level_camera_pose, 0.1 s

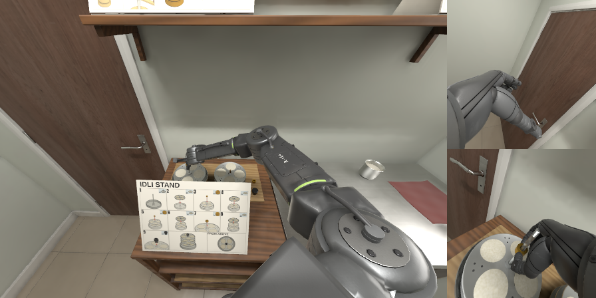R -189 578 547, -27 96 2, -16 -6 99, 8, tips 15 24 90, 15 52 92, 6 38 53, -8 35 48, -18 34 43. L -377 83 191, 4 39 92, 100 3 -6, 81, tips 13 10 103, 18 -89 104, 3 -89 105, -11 -90 102, -24 -88 86. Base. Head -35 40. Camera 1606, 0 65 76, 100 0 0
R453645387473596502484494599008t500500500i500500500m500500500r500500500l500500500 L406521298504539592600503494081t500500500i500500500m500500500r500500500l500500500 B500500500 E500500

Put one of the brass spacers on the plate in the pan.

R453655387473596502484494599000t501506498i501493496m500500501 L406521298504540592600503494081
